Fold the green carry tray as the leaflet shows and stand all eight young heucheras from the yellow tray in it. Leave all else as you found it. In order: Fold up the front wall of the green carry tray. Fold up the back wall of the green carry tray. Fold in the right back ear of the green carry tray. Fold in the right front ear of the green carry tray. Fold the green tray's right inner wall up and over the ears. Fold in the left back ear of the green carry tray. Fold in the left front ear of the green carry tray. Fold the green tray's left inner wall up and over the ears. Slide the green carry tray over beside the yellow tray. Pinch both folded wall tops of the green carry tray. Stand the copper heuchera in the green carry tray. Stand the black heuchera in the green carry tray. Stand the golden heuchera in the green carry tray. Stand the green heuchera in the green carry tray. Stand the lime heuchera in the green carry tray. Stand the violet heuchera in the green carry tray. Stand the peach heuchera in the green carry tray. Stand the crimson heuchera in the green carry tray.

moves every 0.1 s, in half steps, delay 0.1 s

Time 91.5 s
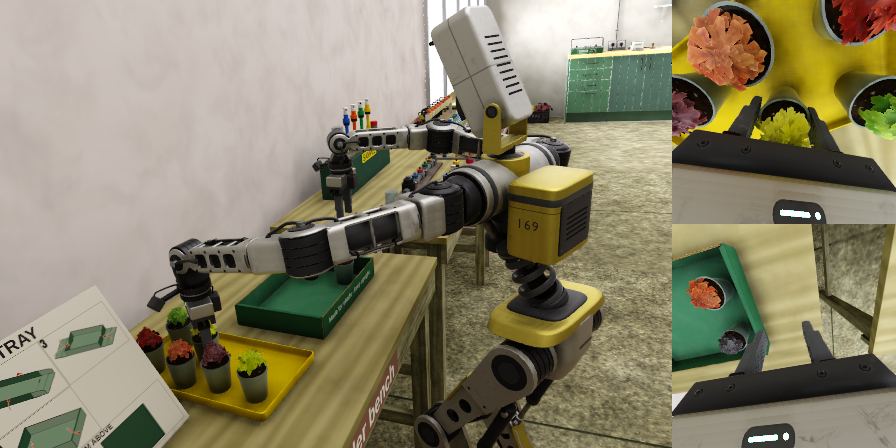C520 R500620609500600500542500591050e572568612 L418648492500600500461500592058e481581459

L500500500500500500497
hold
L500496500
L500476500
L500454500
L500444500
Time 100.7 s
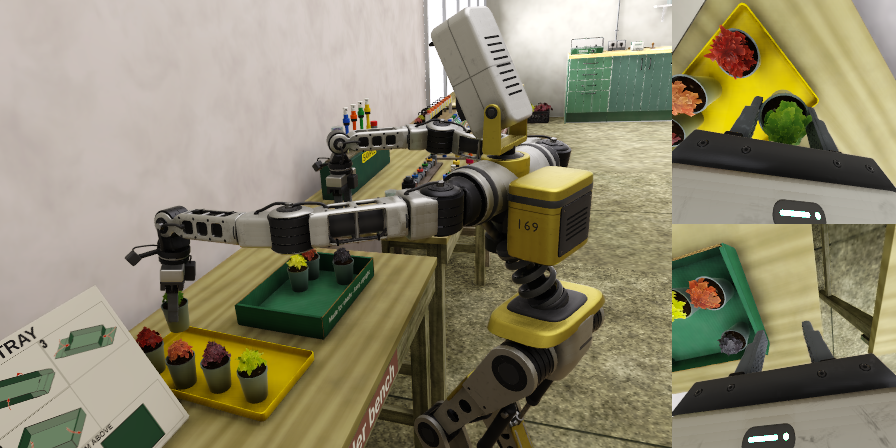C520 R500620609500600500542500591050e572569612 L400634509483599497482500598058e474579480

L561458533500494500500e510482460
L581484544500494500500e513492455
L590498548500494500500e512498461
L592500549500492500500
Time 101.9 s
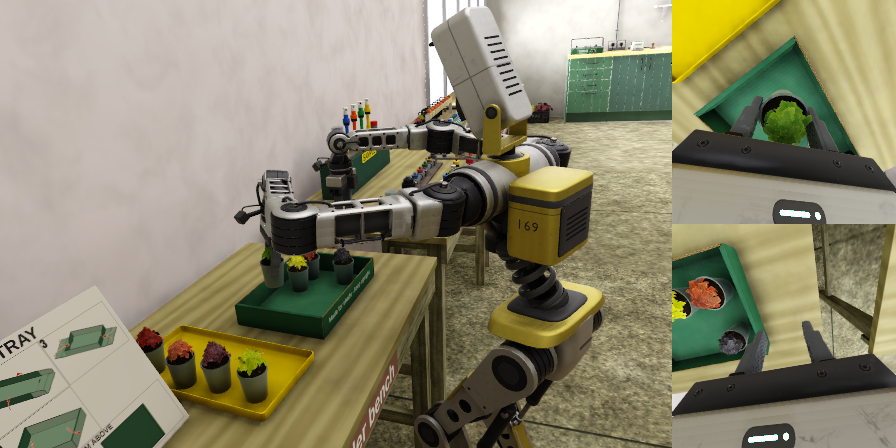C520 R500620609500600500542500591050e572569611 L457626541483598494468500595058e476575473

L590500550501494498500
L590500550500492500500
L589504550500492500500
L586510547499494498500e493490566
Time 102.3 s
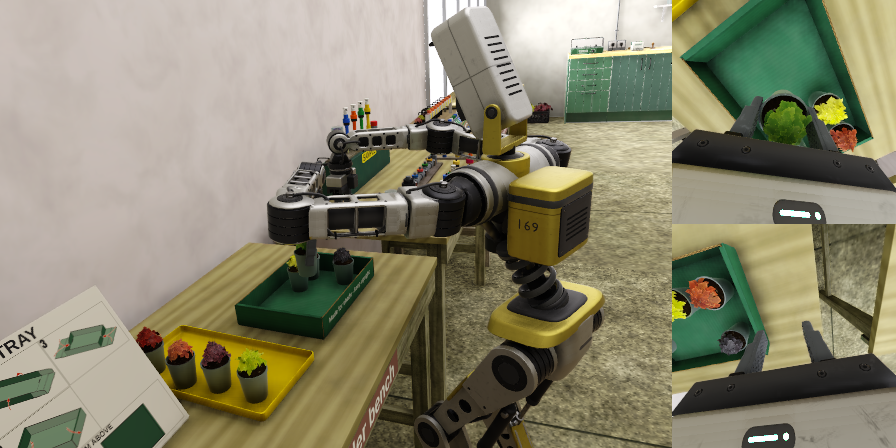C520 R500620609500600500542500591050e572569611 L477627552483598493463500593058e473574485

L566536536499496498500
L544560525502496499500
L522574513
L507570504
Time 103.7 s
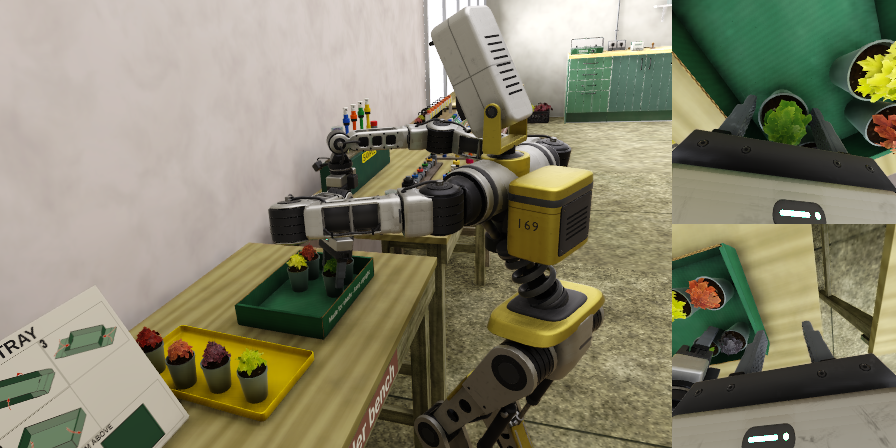C520 R500620609500600500542500591050e572568612 L488647558484598493460500592074e473581495

L499424498e502462491
L497406488e501456481
L491408474e503464464
L476440444501500498500
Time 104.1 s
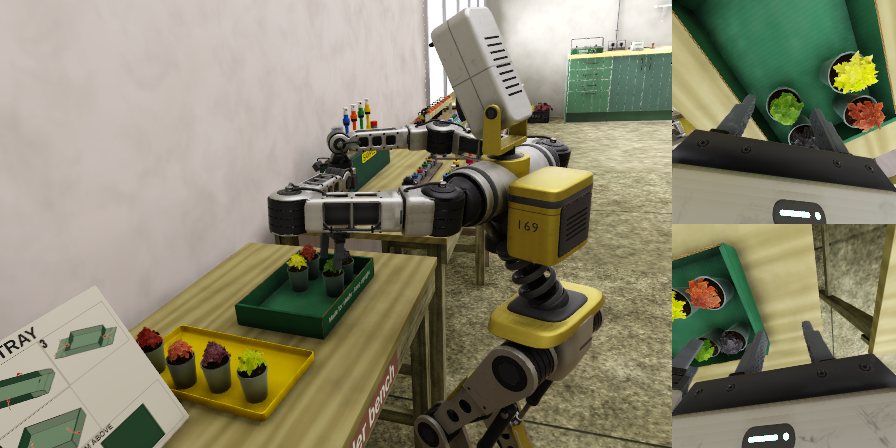C520 R500619609500600500542500591050e572569611 L487630557484598494461500592077e473575493

L466476416501500496500
L461492403500500494500
L460500401500500494500
L460502401501500496500
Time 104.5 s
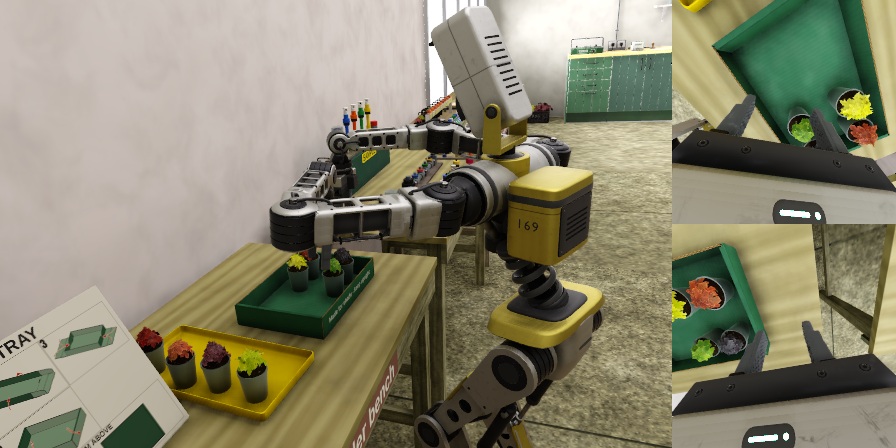C520 R500620609500600500542500591050e572569612 L480625538488599495461500592077e476574473

L462504400501500496500
L460504401501500496500
L460502401501500496500
L460502401501500496500
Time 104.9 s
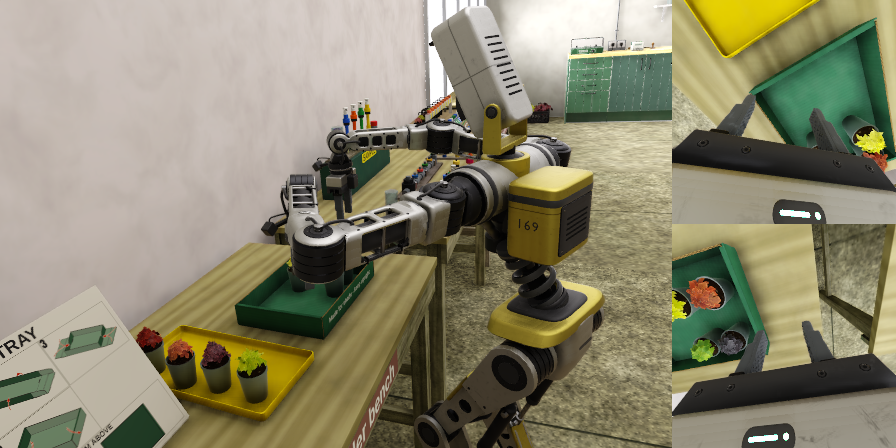C520 R500620609500600500542500591050e572569612 L470625513492600497461500592077e491580445

L460502401501500496500e562522439
L460502401501500496500e557524451
L460502401501500496500
L462502400501500496500
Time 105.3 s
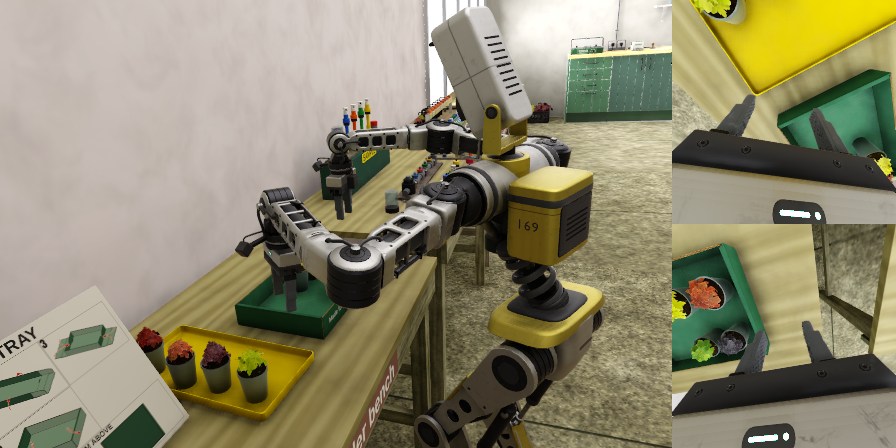C520 R500620609500600500542500591050e572569612 L463626494495600498461500592077e501584436

L460502401501500496500
L460502401501500496500e534512480
L461502405
L467502418501500498500
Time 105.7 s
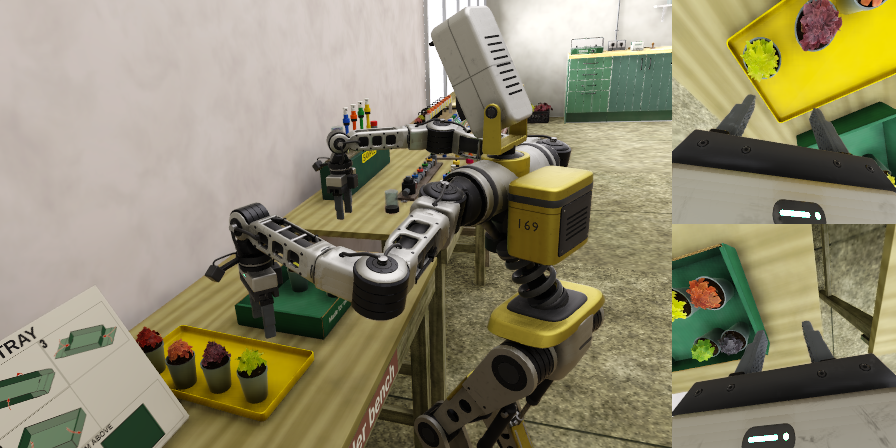C520 R500620609500600500542500591050e572568612 L453626469498600500461500592077e512587429

L474502435
L486500464499500498500
L495500489
hold
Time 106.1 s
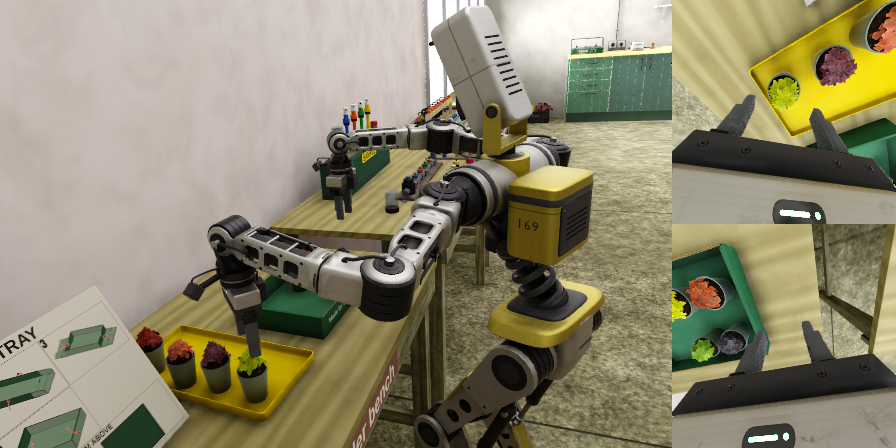C520 R500620609500600500542500591050e572568612 L450627460500600500461500592077e513586428

hold
L501526502
L500554500
L499568498
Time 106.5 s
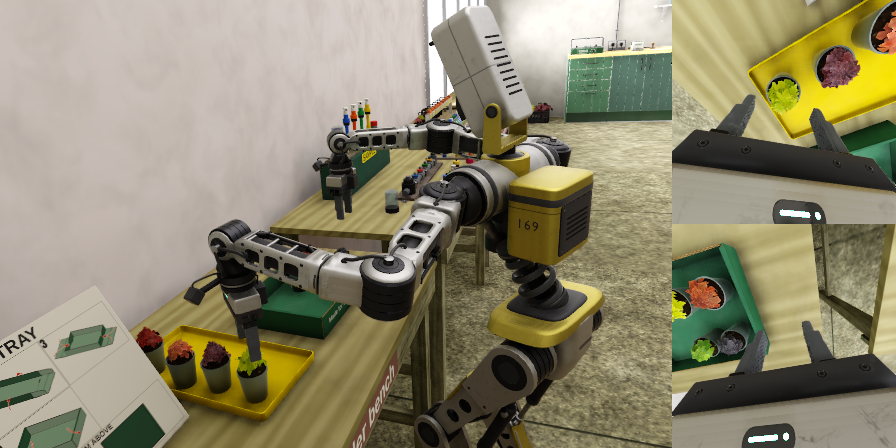C520 R500620609500600500542500591050e572568612 L449631460500600500461500592077e513586428

L501572498500500500497
L502566499
L500554500501500502497
L500530500
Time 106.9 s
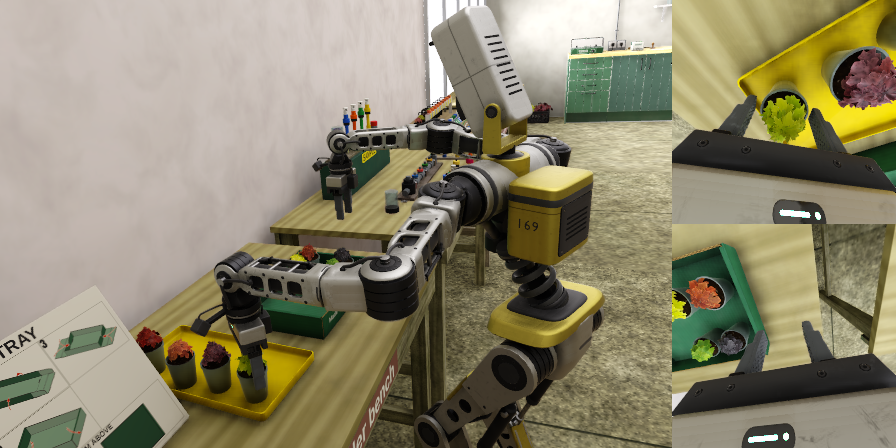C520 R500620609500600500542500591050e572568612 L450646459500600500461500592071e514586428

L500508500500500500500
hold
L500500500500500500497
hold
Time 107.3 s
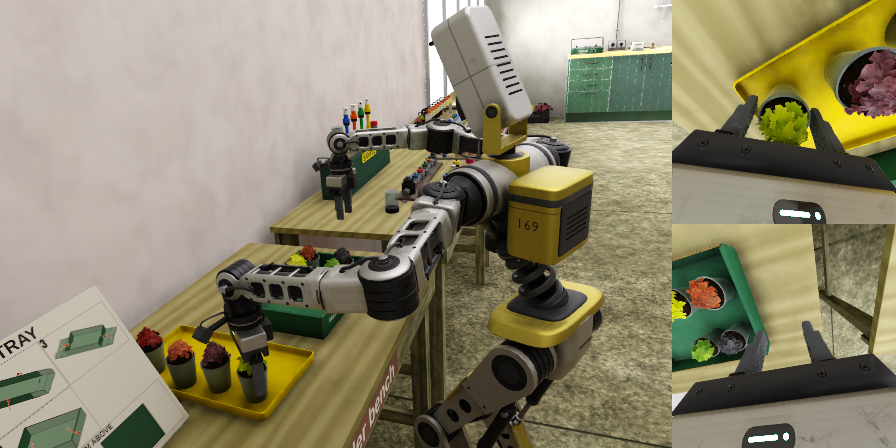C520 R500620609500600500542500591050e572568612 L449648459500600500461500592068e514586428

L500500500500500500497
hold
L500500500500500500497
hold
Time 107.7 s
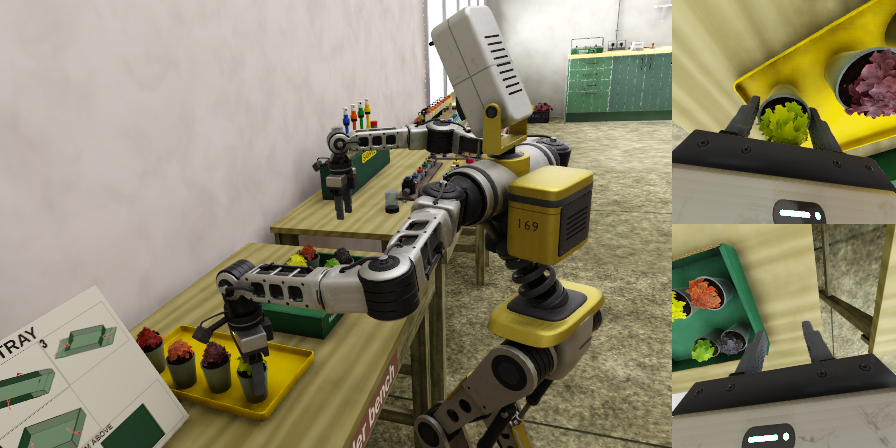C520 R500620609500600500542500591050e572568612 L450648459500600500461500592062e514586428

L500500500500500500497
hold
L500500500500500500497
hold
L500496500
L500476500
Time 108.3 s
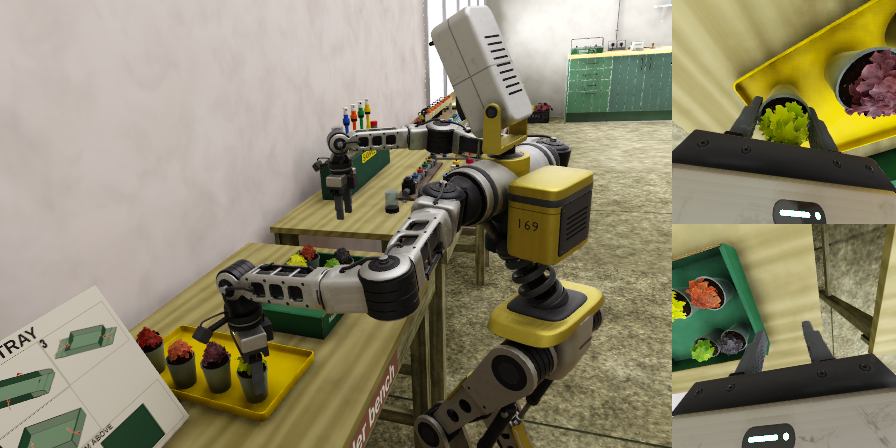C520 R500620609500600500542500591050e572568612 L450648459500600500461500592058e514586428

L500454500
L500444500e502506499
L500446500e500502500
L500466500e498498501
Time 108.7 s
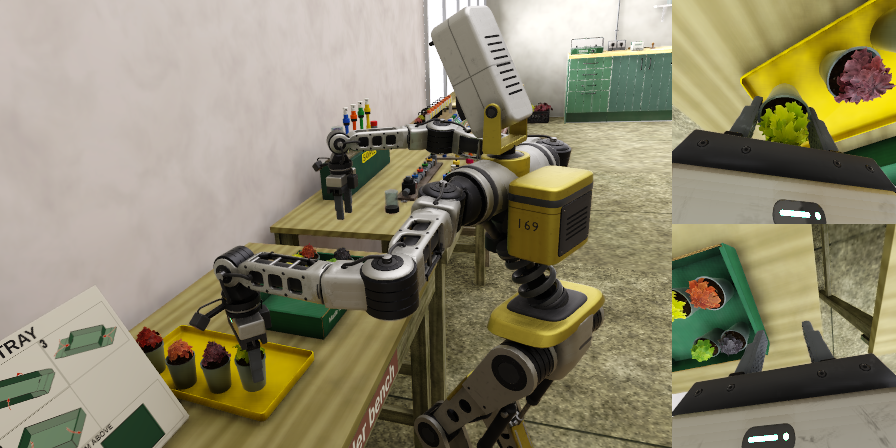C520 R500620609500600500542500591050e572569612 L450640459500600500461500592058e514586427

hold
hold
hold
L501472520
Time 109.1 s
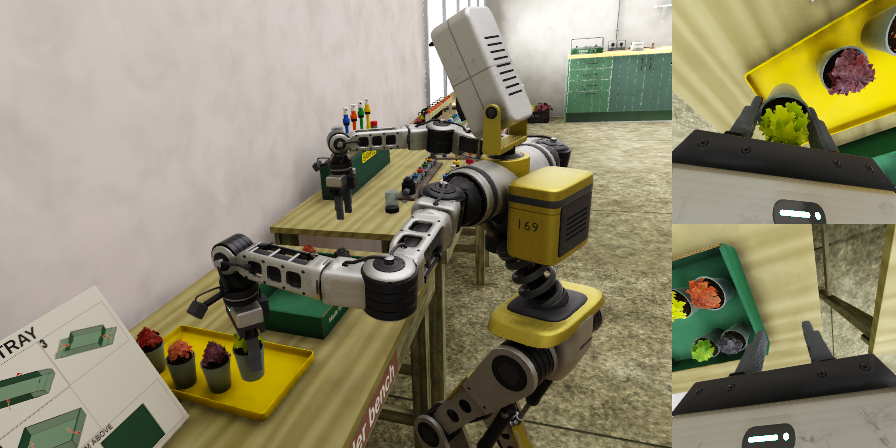C520 R500620609500600500542500591050e572569612 L450636459500600500461500592058e514586428

L503448547
L506460575
L508484595
L508496604
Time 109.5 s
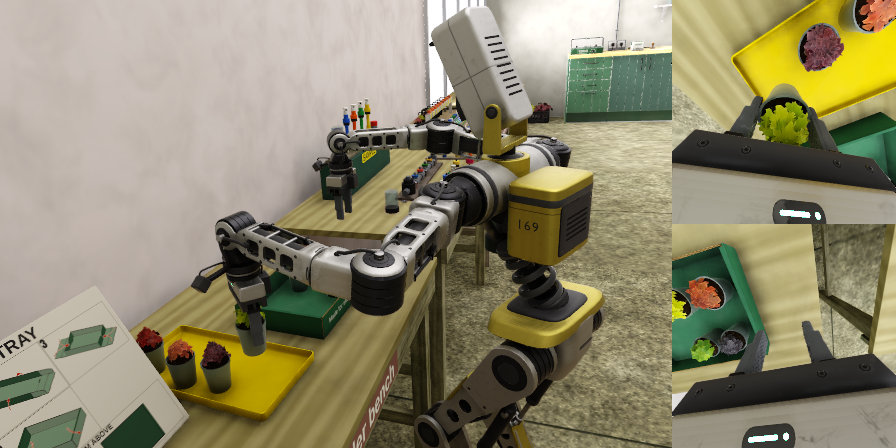C520 R500620609500600500542500591050e572569611 L451628472500600500461500592058e510585430

L509500608
L509500608
L508500606
L508500606
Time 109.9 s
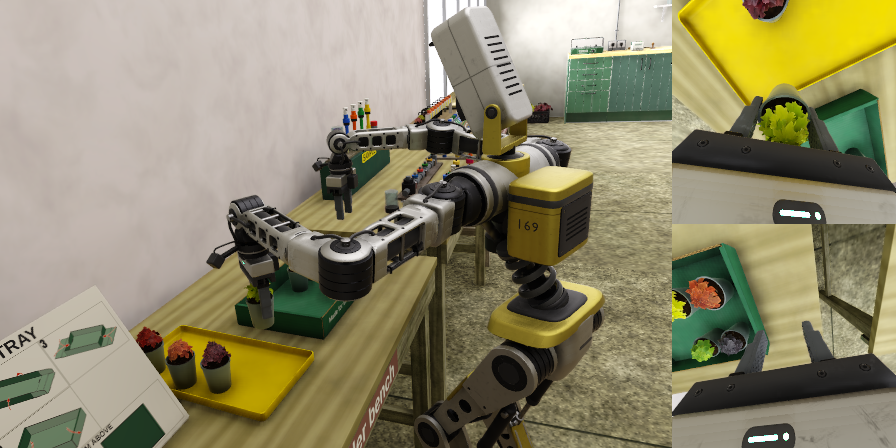C520 R500620609500600500542500591050e572569612 L452628496500600499461501592058e498582438

L508500606
L508500606
L508500606
L508498606e458482580
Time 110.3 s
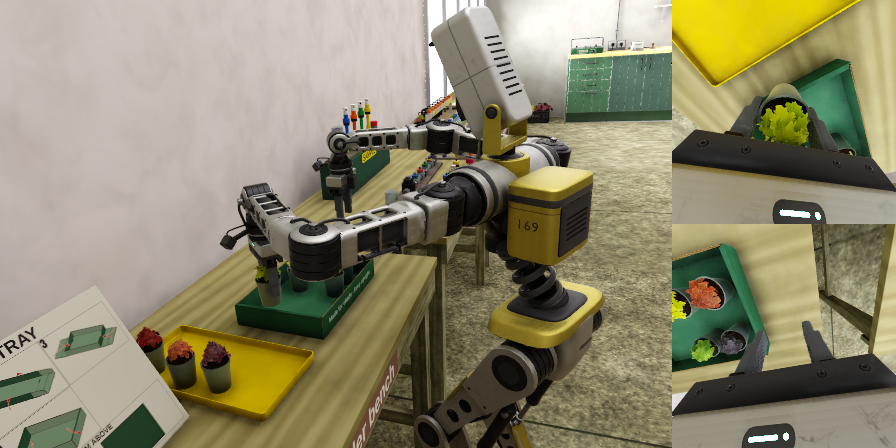C520 R500620609500600500542500591050e572569612 L454628519500600499461501592058e485579452

L508498606e461480583
L508500606e466484588
L509510599
L507534579
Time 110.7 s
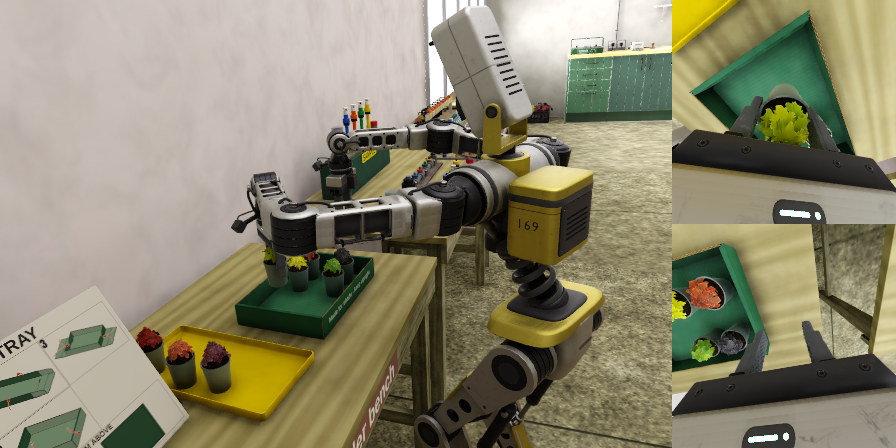C520 R500620609500600500542500591050e572568612 L456628543500600499461501592058e476576471

L505558557
L502572529
L500574508
L500558500
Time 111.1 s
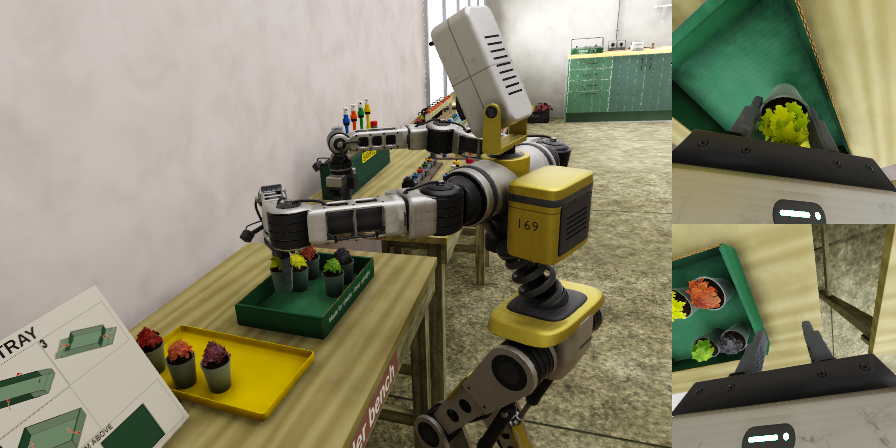C520 R500620609500600500542500591050e572568612 L457643553500600499461501592058e473580484

L499538498502500499516
L500518500
hold
hold
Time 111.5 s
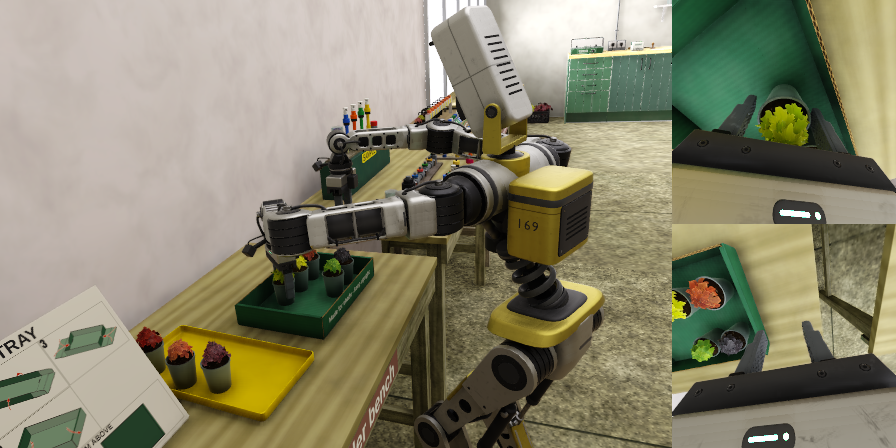C520 R500620609500600500542500591050e572568612 L457649553500600500461500592074e473582484

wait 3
L500464500
L498426499e503472495
L498406494e502466491
L496408485e503466489
